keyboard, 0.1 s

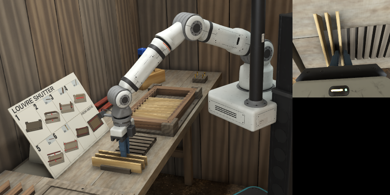R -131 722 1303, 0 100 0, 38 0 93, 16. Base. Camera 769, -3 36 93, 100 7 0

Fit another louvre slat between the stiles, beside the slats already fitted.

> f1
